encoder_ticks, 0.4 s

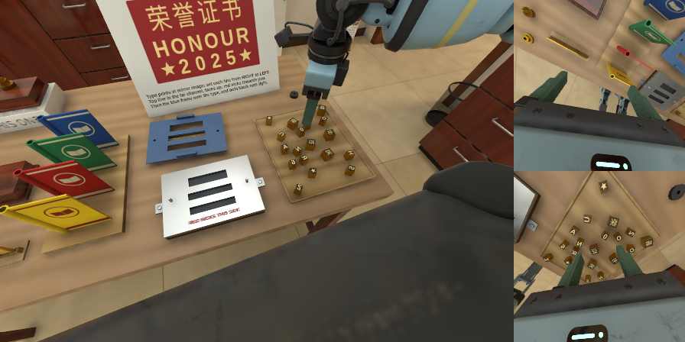R joints 138 52 -102 108 -80 88 3, 496 -262 112, 0 0 -100, 79 -61 0, 60. L joints 151 65 -96 109 -71 106 -123, 450 350 233, 0 0 -100, 20 -98 0, 110. Torso joints 337. Base. Head -20 58. Camera 201 -24 422, 50 -18 -85, -35 -94 0
3622,2641,885,3280,1136,3048,2080,60,3771,2783,957,3283,1237,3250,653,110,337,0,0,2048,1818,2710

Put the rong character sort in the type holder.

3575,2570,833,3151,1104,2973,2315,30,3774,2783,959,3282,1239,3253,654,110,335,0,0,2048,1818,2709
